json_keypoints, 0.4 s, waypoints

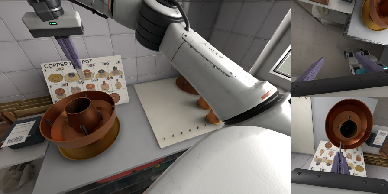R 621 -112 1185, 22 -9 -97, 36 93 -1, 2. L 331 290 1129, 0 0 -100, 0 -100 0, 128. Base. Head -40 40. Camera 136 -54 1367, 59 -49 -64, -64 -77 0
{"right": {"points": [595.4, -100.5, 1301.4, 617.4, -121.9, 1184.9, 625.4, -101.6, 1184.7]}, "left": {"points": [331.2, 290.0, 1249.1, 331.3, 216.3, 1128.9, 331.3, 364.3, 1129.3]}, "base": [0.0, 0.0, 0.000], "head": [-0.690, 0.697]}

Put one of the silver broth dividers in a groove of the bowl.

{"right": {"points": [616.4, -73.6, 1230.9, 640.1, -94.0, 1114.6, 647.5, -74.9, 1114.6]}, "left": {"points": [331.2, 290.2, 1249.1, 331.3, 216.1, 1129.1, 331.2, 364.1, 1129.1]}}
